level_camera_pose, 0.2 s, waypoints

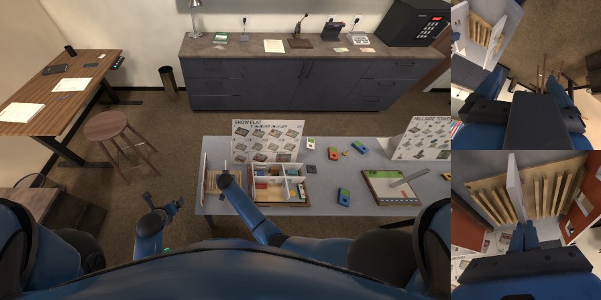R 0 857 390, 0 87 49, -100 0 1, 7. L -241 733 198, -6 87 50, -90 17 -40, 94. Base. Head 0 56. Camera 951, 0 83 56, 100 0 0
R500714347500587549400500501007 L440683299494587550410517460094 B500500500 E500500

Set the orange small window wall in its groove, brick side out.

R500713348500587549400500501000
